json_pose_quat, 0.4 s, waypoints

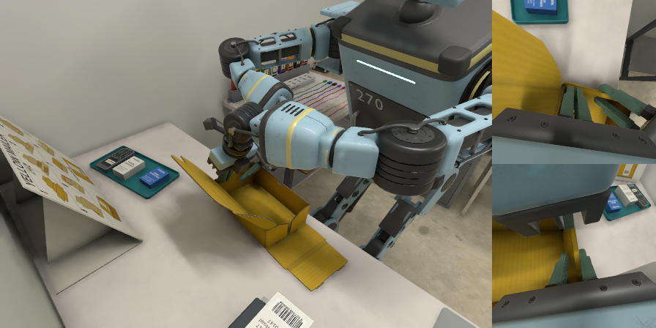R 487 -122 853, 67 -21 -71, 15 -90 41, 21. L 547 -104 877, 8 -34 -94, -98 -18 -2, 4. Base. Camera 817 441 1380, -42 -68 -60, -86 51 3
{"right": {"position": [0.487, -0.122, 0.853], "rotation": [0.170, 0.914, 0.145, 0.338], "gripper": 0.021}, "left": {"position": [0.547, -0.104, 0.877], "rotation": [0.108, 0.756, -0.630, 0.144], "gripper": 0.004}, "base": [0.000, 0.000, 0.000]}

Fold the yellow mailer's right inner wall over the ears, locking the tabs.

{"right": {"position": [0.489, -0.122, 0.853], "rotation": [0.169, 0.914, 0.155, 0.336], "gripper": 0.030}, "left": {"position": [0.533, -0.056, 0.900], "rotation": [0.101, 0.764, -0.624, 0.128], "gripper": 0.044}}
